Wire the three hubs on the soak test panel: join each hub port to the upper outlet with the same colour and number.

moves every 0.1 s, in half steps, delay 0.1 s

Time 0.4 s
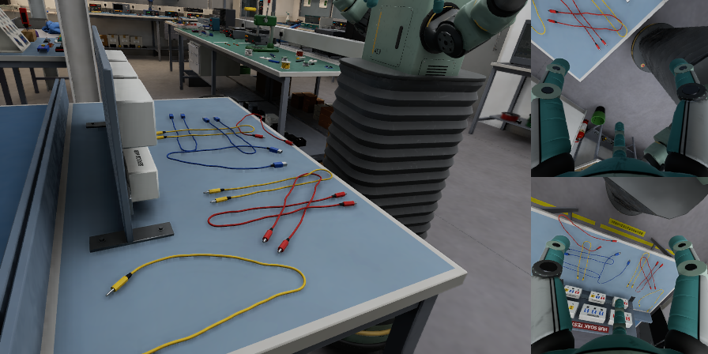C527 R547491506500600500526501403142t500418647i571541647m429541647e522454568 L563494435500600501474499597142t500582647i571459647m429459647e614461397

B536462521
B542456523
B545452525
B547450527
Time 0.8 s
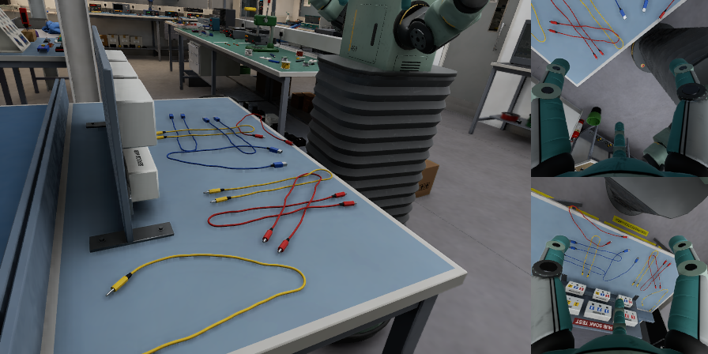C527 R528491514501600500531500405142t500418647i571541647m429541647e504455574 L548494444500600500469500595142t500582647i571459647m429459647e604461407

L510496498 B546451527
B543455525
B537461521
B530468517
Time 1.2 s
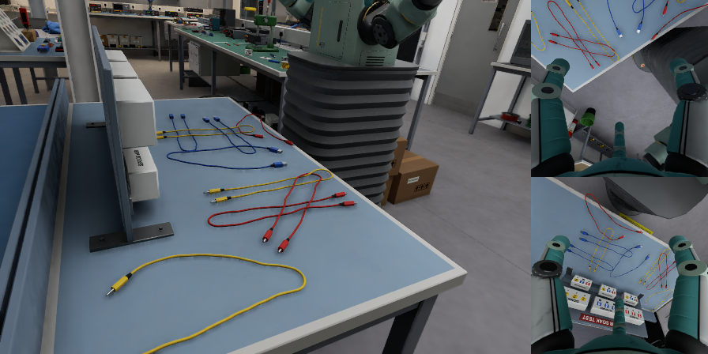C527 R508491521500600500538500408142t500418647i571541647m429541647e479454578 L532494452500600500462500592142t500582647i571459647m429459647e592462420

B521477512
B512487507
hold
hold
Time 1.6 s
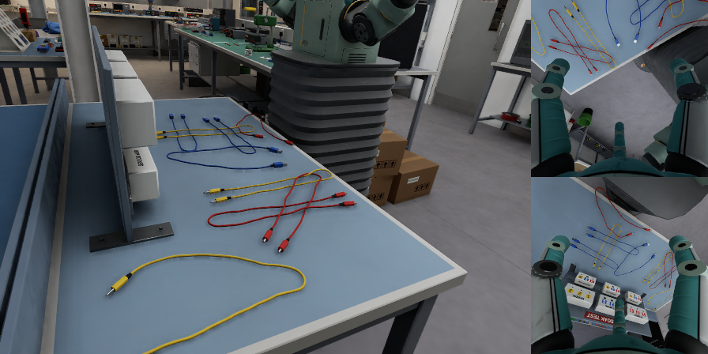C527 R498491524501600500541500409142t500418647i571541647m429541647e465454580 L524494456500600500459500591142t500582647i571459647m429459647e584462426

hold
hold
hold
hold
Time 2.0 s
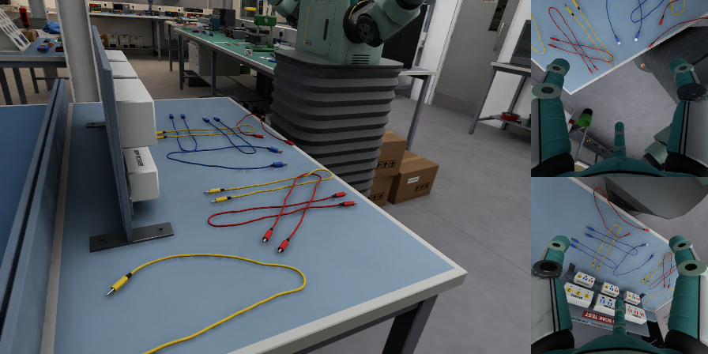C527 R500491523500600500541500409142t500418647i571541647m429541647e465454580 L527494455500600501459499591142t500582647i571459647m429459647e584462426

hold
hold
hold
R506498502
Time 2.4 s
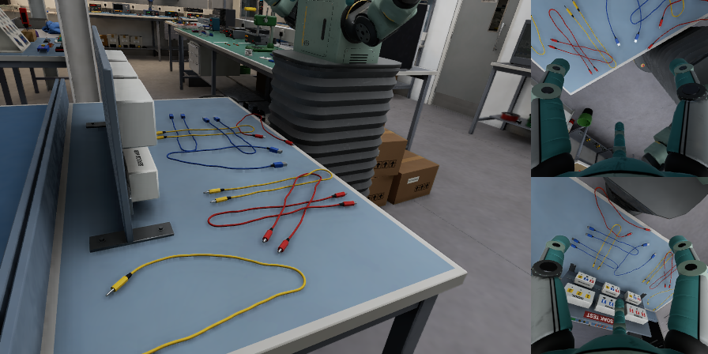C527 R499491523500600500541500409142t500418647i571541647m429541647e465455580 L525494455500600500459500591142t500582647i571459647m429459647e584461427

hold
L498498506
hold
hold
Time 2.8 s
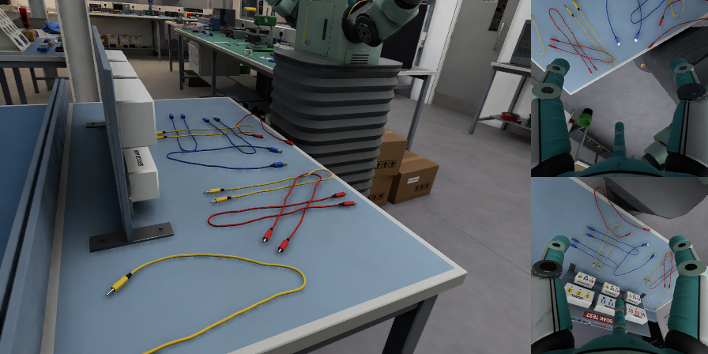C527 R499491523500600500541500409142t500418647i571541647m429541647e465455580 L526494455500600500459500591142t500582647i571459647m429459647e584461427

hold
hold
hold
hold
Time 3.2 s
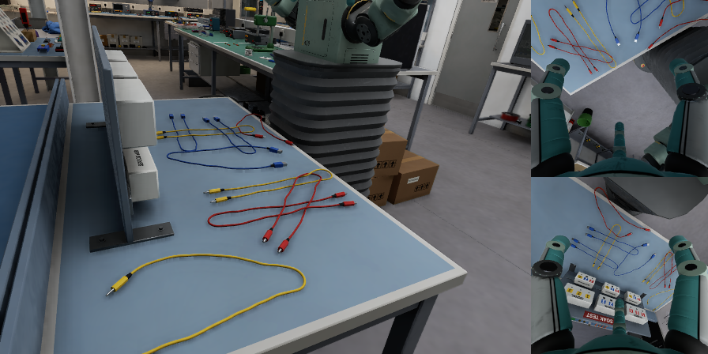C527 R499491523500600500541500409142t500418647i571541647m429541647e465455580 L526494455500600500459500591142t500582647i571459647m429459647e584461427

R494498508498492499500t500504500i497498500m503498500 L502512512510506498500t500496500i496502500m504502500
R486498513497482501500t500512500i490494500m510494500 L501532518523512497500t500488500i489506500m511506500
R471502516497470501500i490494500m510494500 L499560523541520496500t500488500i490506500m510506500
R459508515497460503500t500510499i491495499m509495499 L496578524554524497500t500490500i491506500m509506500
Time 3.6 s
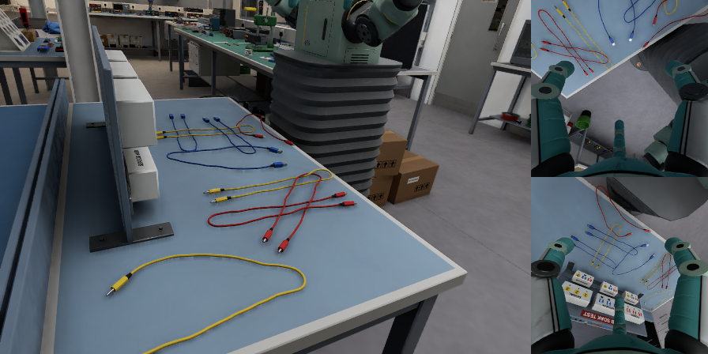C527 R497491524500600499547499412131t500426647i564537647m436537647e464455581 L526498457501600508463493593131t500574647i563463647m437463647e583464425

R448512515497454503500t500506500i491495500m509495500 L496590529565524500500t500494500i491506500m509506500
R444516515497448503500t500505500i490495500m510495500 L497590532571520502500t500495500i490506500m510505500
R442516519497446503500t500505500i490494500m510494500 L497582533572512509500t500495500i490505500m510505500
R440516522497446503500t500506500i490494500m510494500 L495572533571502513500t500494500i490505500m510505500
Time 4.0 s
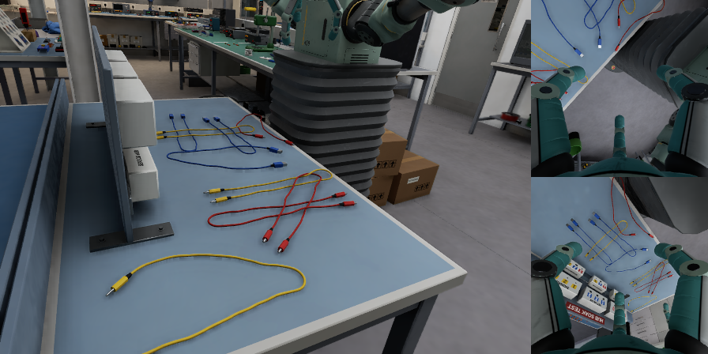C527 R488494526499600497570498428108t500435647i552530647m448530647e462456588 L525513463505589545476457587107t500565647i552470647m448470647e585480419

R441516525497446503500t500508500i490494500m510494500 L491560531568492518500t500492500i490505500m510506500
R441518527498446504500t500508500i490494499m510494499 L484552528563484521500t500492500i490506500m510506500
R442520527498444504500t500509500i490494495m510494495 L473542521558474523500t500491500i490506500m510506500
R442520529500444504500t500509500i490494491m510494491 L463536515551468522500t500492500i490506500m510506500
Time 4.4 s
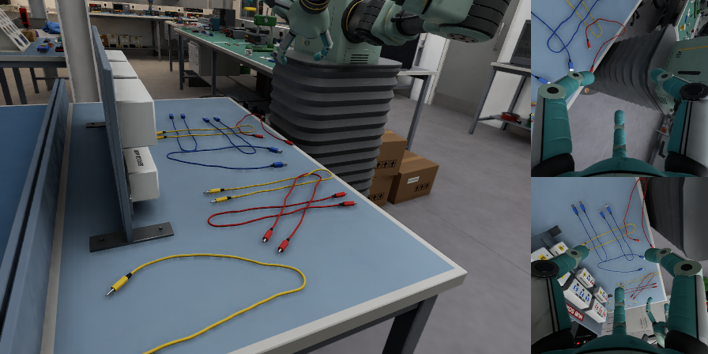C527 R477497530499600495589499455083t500445647i540523646m460523646e459458596 L522524468494564577479424561083t500555647i540477647m460477647e594496417

R443522530499444506500t500509500i488493487m512493487 L455530504543460521500t500492500i489506500m511506500
R443522532499446506500t500511496i490494491m510494491 L449526498535456519500t500489500i489506500m511506500
R444524535500446504500t500512491i490495495m510495495 L443526491528454516500t500488500i489507500m511507500
R446524535500446504500t500512488i491495498m509495498 L438524487525452513500t500488500i489507500m511507500
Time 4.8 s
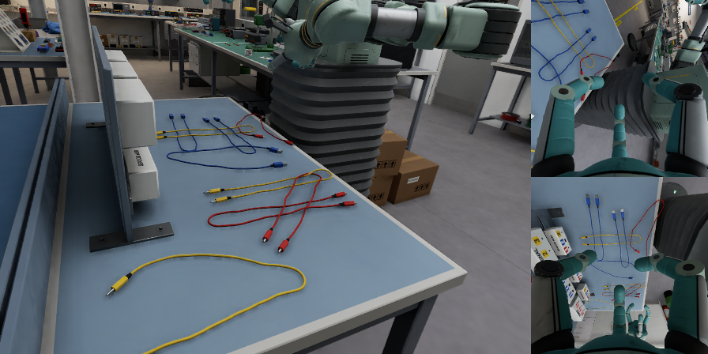C527 R467501534498600495599501487053t500458645i526515634m474515634e457461604 L513529469468539586478408534056t500543647i528484647m472484647e602503418

R447526538500444504500t500512490i495497499m505497499 L434526482519452511500t500487500i495503500m505503500
R448526539500444504500t500509494i496497499m504497499 L431528477516450509500t500487499i495503499m505503499
R450528541500444504500t500507498i498499500m502499500 L433530473512450507500t500487499
R451528544502446505500t500505499 L435532470511450505500t500493497i487507495m513507495
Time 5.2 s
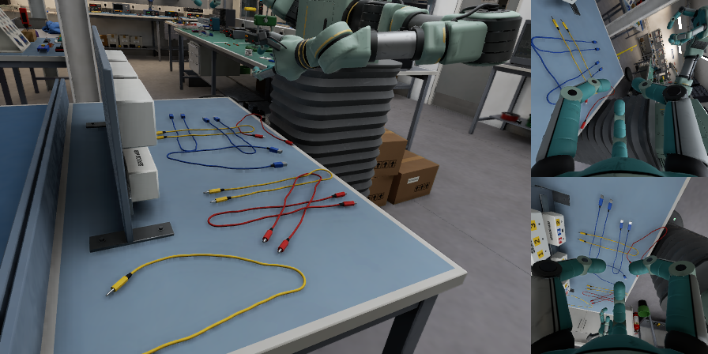C527 R457506540498600494598504521032t500472633i519511632m481511632e456464611 L501533465442527577477404516033t500527647i520489647m480489647e604506418

R452530545502444505500t500505500 L437534469509450504500t500498500i499500500m501501500
R453530547503444503500t500505500 L437536469508452501500t500494498i493504497m507504497e477508492
R455532548503444503500t500504499i497498498m503498498 L439538469506452501500t500484494i483510490m517509490e470510494
R457530549503446503500t500502500i500499500m500499500 L443538471504456500500t500501501i501499501m499499501
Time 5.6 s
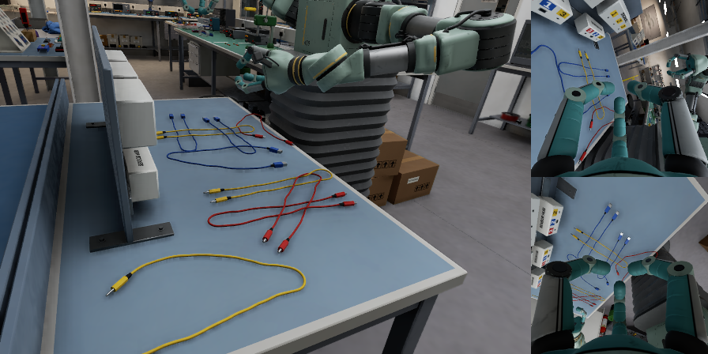C527 R449512548497600494585505552027t500478633i518511633m482511633e455467619 L489540458421521558476403503016t500519645i513493644m487493644e603508418

R465526541501454503500 L455534478503462497500t500505503i509495504m491495504
R474520535501464503500i501501501m499501501 L468528484502470496500
R482516527501472503500 L476520490501476498500
R484516526501474503500 L480518491501480498500
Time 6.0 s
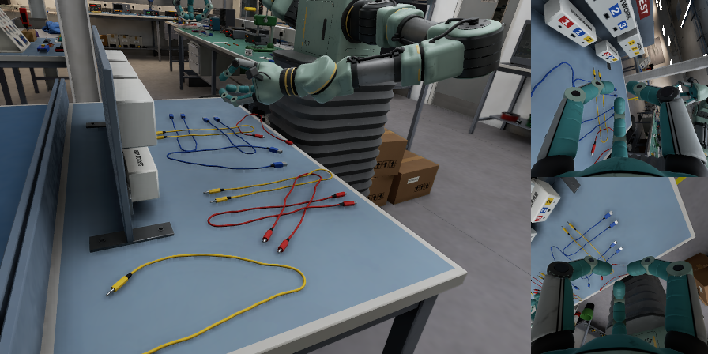C527 R442517555497600495568506573025t500479633i518510632m482510632e455470626 L480546454411521540475403496023t500520646i516491646m484491646e599511417

R484516528502472501500 L476518494501480498500
R480518531502470501500 L475520492501478498500
R479520534502468501500 L474520495501476498500
R477524538502464501500 L473522493501474498500e486586518
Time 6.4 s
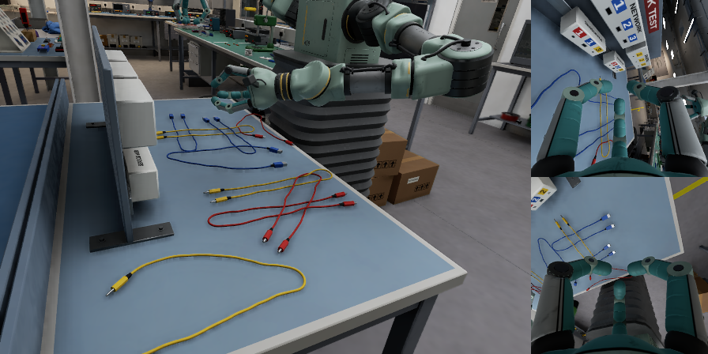C527 R439520559497600495554505584025t500479633i518511633m482511633e455471630 L476550452407522529474404492025t500521646i518490646m482490646e598520418

R476530546504456502500 L469524495501470498500
R473536554504448502500 L467526497499468497500
R472540560504444502500 L465524500499466497500
R474540561504442502500 L465518507496466498500
